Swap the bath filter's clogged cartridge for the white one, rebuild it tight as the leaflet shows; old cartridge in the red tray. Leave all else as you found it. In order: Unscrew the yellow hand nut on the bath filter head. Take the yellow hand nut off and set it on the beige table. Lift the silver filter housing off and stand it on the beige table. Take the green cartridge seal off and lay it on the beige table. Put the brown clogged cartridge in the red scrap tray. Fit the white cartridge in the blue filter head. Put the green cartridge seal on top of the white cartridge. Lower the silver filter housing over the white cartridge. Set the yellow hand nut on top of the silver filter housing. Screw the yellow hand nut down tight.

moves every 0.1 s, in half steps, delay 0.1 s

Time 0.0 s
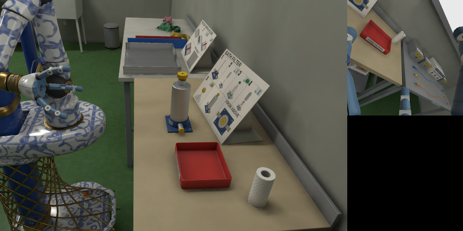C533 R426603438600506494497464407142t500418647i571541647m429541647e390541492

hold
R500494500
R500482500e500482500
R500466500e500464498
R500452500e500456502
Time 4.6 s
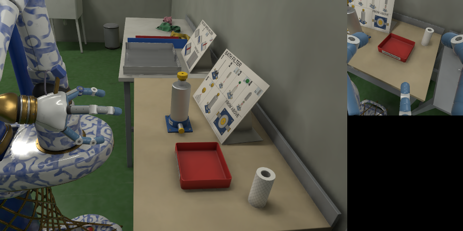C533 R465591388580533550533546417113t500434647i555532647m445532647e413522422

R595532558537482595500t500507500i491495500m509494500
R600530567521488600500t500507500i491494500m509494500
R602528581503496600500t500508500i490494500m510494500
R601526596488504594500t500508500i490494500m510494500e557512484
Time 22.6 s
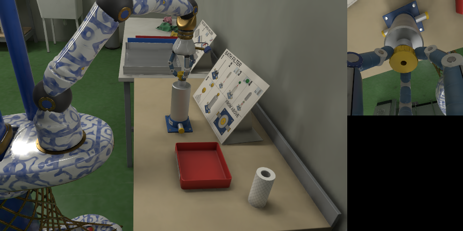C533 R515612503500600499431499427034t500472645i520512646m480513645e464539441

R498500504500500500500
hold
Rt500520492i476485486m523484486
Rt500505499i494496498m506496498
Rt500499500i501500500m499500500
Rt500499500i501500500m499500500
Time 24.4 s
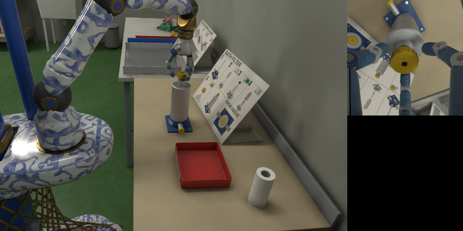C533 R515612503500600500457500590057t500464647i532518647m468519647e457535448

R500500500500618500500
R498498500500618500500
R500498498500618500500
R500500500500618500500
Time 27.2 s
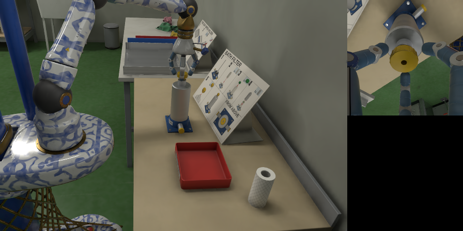C533 R515612503500600500410500457057t500464647i532518647m468519647e440537475

hold
Rt500505500i495497500m504497500
Rt500505500i495497500m504497500
Rt500505500i495497500m505498500
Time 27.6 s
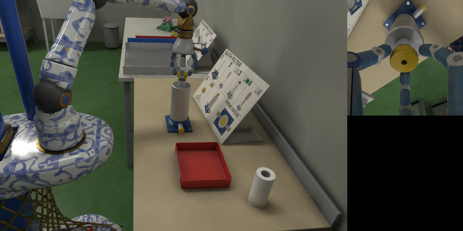C533 R515612503500600500410500457047t500469647i527516647m472516647e440537475

Rt500505500i495497500m505498500
Rt500500499i495497500m505498500
Ri499500500m504497500
Rt500508497i491495496m507496497
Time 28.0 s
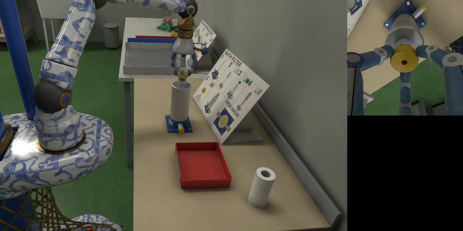C533 R515612503500600500410500457039t500470647i523513648m477513647e440537475

Rt500521492i477487487m521488488
Rt500531485i465480475m533481477
Rt500533483i462478472m535479474
R498498500500474500500m535479474
R498498500500428500500
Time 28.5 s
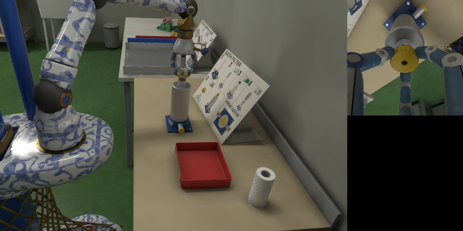C533 R515612503500600500410500457034t500474646i521512646m479513646e440537475

R498498500500394500500i464478473
R498498500498382500500
R498498500498380500500
R498498500500380502500
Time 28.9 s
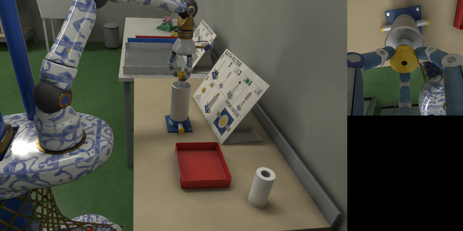C533 R515612503500600500457500410034t500474646i521513646m478512646e441535471

R496498500500380502500
R496498500498380500500i465477473
R496498500498380500500e505498489
R496498500498378502500
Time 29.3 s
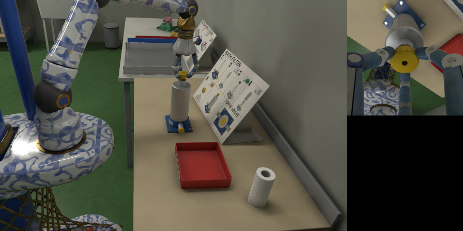C533 R515612503500600500543500410034t500474646i521513646m479512646e444534467

R496498500500380502500
R496498498500380500500
R496498498500380500500t500530484i465476472m536479473
R496498498498380500500
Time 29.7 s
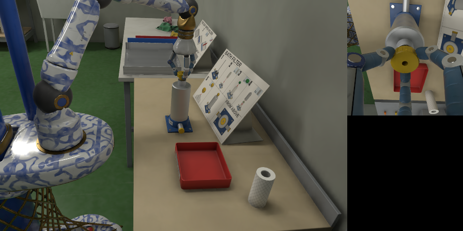C533 R515612503500600500597500477034t500475646i521514646m479513646e445534464

R496498498498380500500
R496498498498380500500
R498498498498380502500
R498498498500380502500
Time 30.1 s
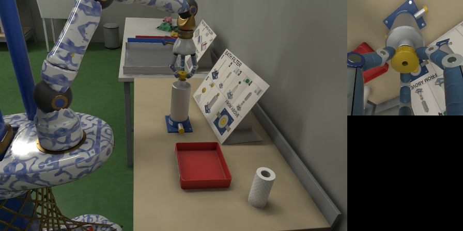C533 R515612503500600500579500561034t500475646i521513646m479513646e447533461

R498498498500380500500
R498498498500380500500
R498498498500380500500
R498498498500380500500i466475473m537480473
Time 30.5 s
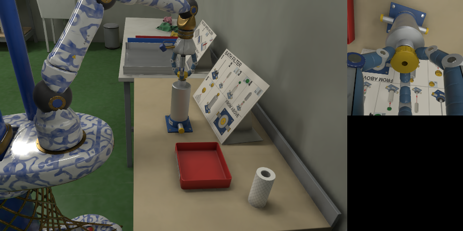C533 R515612503500600500502500600034t500475646i520513646m478513646e450534457

R498498498500380500500e505498491
R498498498500380500500
R498498498500380500500
R498498498500380500500
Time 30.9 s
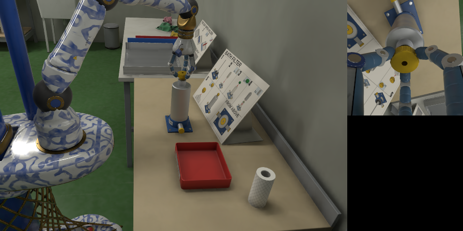C533 R515611503500600500424500564034t500474646i521513646m479513646e451533455

R498498500500380500500
R498500500500380500500
R498500500500396500500
R498498500500426500500
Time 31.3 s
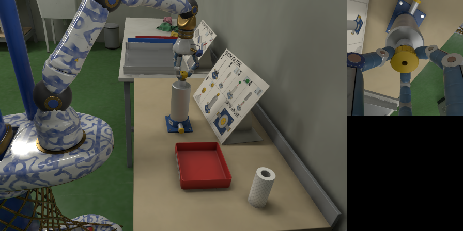C533 R515611503500600500402500481034t500474646i521513646m479513646e454534452

R498500500500446500500e511504487
R498502500500452502500e534514460
R496502500500452502500e563530433
R498500500502462500500e561536435
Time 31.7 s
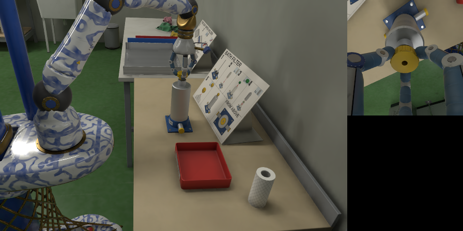C533 R515611503500600499421499438034t500474646i522512646m479513646e458535447

R498500500502480500500
R498500500
hold
hold
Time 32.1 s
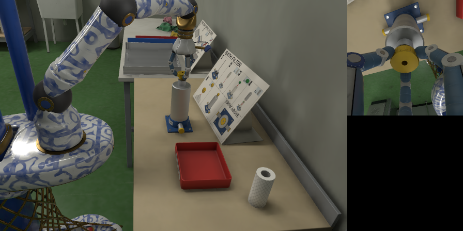C533 R515611503501600500434500425034t500474646i522512646m480513646e465540439

Rt500518493i478485488m522488488
Rt500502499i498498499m502499499
Rt500499500i501500500m499500500
R498500500500508502500t500499500i501500500m499501500
R500500500500550500500t500499500i501501500m499501500
R500500500500594500500t500499500i501501500m498501500
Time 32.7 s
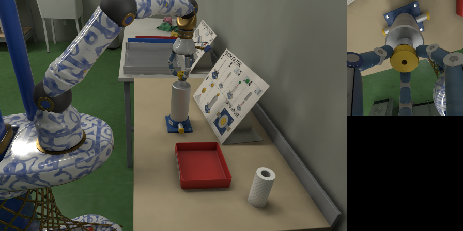C533 R515611503500600500429500430039t500471646i525513647m478514646e465540439

R500500500500614500500t500492500i507505500m492504500
R500500500500618500500t500491500i507505500m491504500
R500498500500618500500t500494500m493503500
R500498500500618500500t500499500m497501500
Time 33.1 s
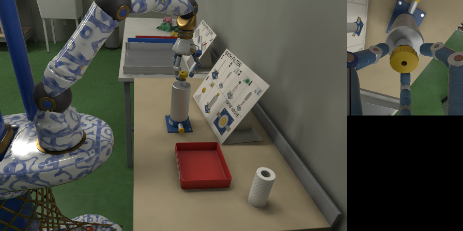C533 R514611503500600500400500507055t500463647i530517647m470518646e461537443

R500498500500620500500
R500500500500618500500
R500500500500618500500
R500500500500618500500
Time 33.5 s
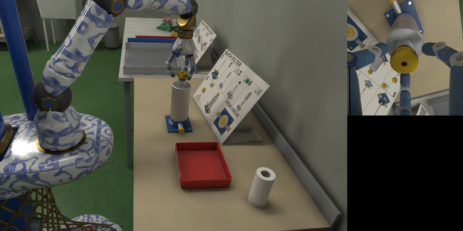C533 R515611503500600500443500582057t500463647i532518647m469518646e458535447

R500498500500618500500
R500498500500618500500
R500500500500618500500
R500500500500618500500
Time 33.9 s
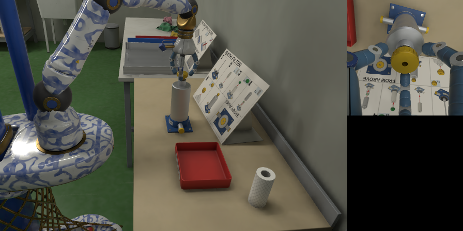C533 R515611503500600500529500596057t500463647i532518647m469518646e455534450

R500500500500618500500
R500500500500618500500
R500498498500618500500
R500498500502618500500
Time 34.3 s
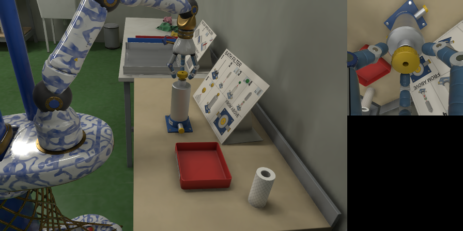C533 R515611503499600500593501538057t500463647i532518647m469518646e453534454

R500500500500618498500
R500500498500618498500
R500498500500616500500
R500498500500618500500
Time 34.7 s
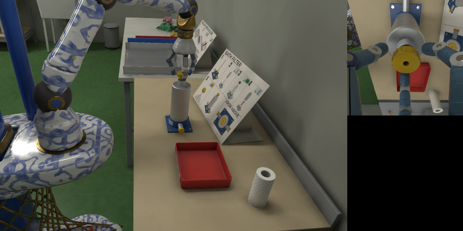C533 R515611503500600500588500452057t500463647i532518647m469518646e450534457

R500500500500618500500e495498507
R498500500500618498500
R500500498500618498500
R500500500502618498500
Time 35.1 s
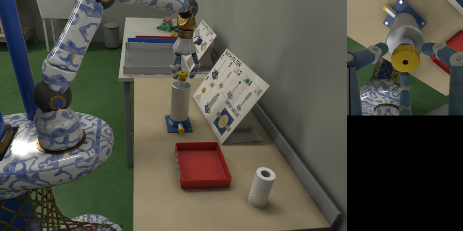C533 R514611503500600500518500402057t500463647i532518647m469518646e449533459

R500500500502618500500
R500498500500612500500
R500498500500586500500
R500500500500558500500
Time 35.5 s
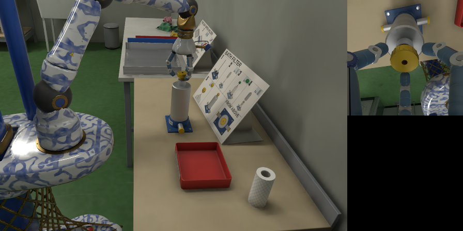C533 R515611503500600500438500421057t500463647i532518647m469518646e447533462

R500500500500544500500
R500502500498540500500e480508536
R500502498498540500500e461518571
R498496502500532498500e460522573
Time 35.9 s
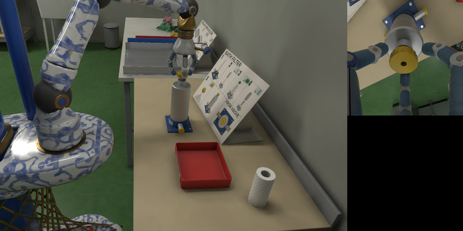C533 R515612503499600500415499447057t500463647i532518647m469518646e445534466

R500494502500518498500
hold
R502500496
hold
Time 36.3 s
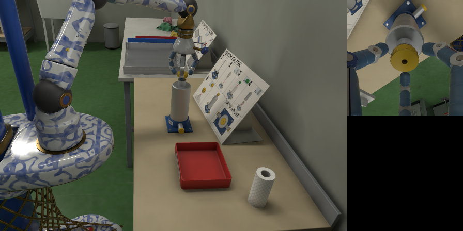C533 R515611503500600500409500458057t500463647i532518647m469518646e440537475

Rt500504500i496497500m503498500
Rt500505500i495497500m504498500
Rt500505500i495497500
Rt500505500i495497500m504498500
Rt500505500i495497500m504498500
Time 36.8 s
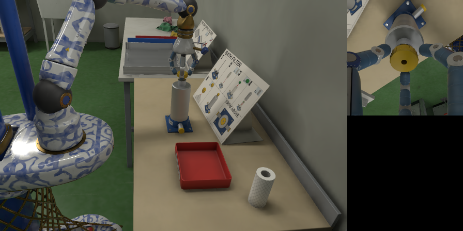C533 R514611503500600500410500457048t500468647i527516647m472516646e440537475

Rt500505500i495497500m504498500
Rt500500499i495497500m504498500
Rt500499500i499500500
Rm504498501
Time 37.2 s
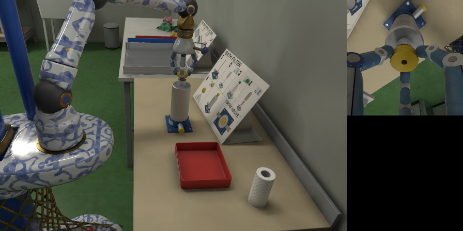C533 R515611503500600500410500457039t500471647i523513647m476514646e440537475

Rm504498500
Rt500509497i487493495m510494496
Rt500520492i474485486m523487487
Rt500525488i468482479m529483480
Rt500522490i472484482m526485483
R500498500500482500500m526485484
R500498500500436500500t500521491i472484483
